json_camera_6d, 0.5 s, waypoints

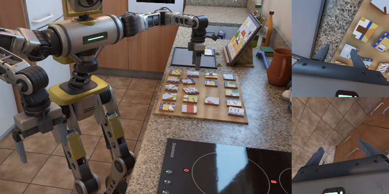R -281 143 817, -1 88 47, 72 -32 62, 110. L 245 -158 1444, -1 88 47, 5 47 -88, 67. Base. Camera 584, 1 -88 -47
{"right": {"position": [-0.281, 0.143, 0.817], "rotation": [-0.693, -0.346, 0.632, 0.721, -0.317, 0.617], "gripper": 0.110}, "left": {"position": [0.245, -0.158, 1.444], "rotation": [0.999, -0.015, 0.045, 0.047, 0.474, -0.879], "gripper": 0.067}, "base": [0.000, 0.000, 0.000]}

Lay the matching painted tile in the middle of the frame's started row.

{"right": {"position": [-0.281, 0.143, 0.817], "rotation": [-0.693, -0.345, 0.633, 0.721, -0.317, 0.617], "gripper": 0.110}, "left": {"position": [0.229, -0.136, 1.413], "rotation": [0.991, 0.074, -0.114, -0.135, 0.460, -0.877], "gripper": 0.067}, "base": [0.000, 0.000, 0.000]}
